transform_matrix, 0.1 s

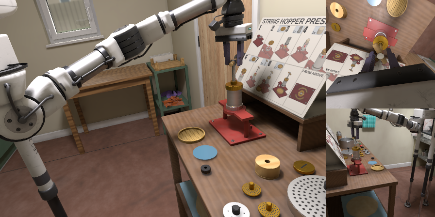R 850 279 275, 0 0 -100, -68 74 0, 34. Base. Camera 593 -474 467, -2 92 -40, 99 -5 -15
matrix: -0.735 -0.678 0.001 0.850 -0.678 0.735 -0.002 0.279 0.000 -0.002 -1.000 0.275; gripper: 0.034
base: 0.000 0.000 0.000

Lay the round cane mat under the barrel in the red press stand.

matrix: -0.735 -0.678 0.001 0.850 -0.678 0.735 -0.002 0.279 0.000 -0.002 -1.000 0.288
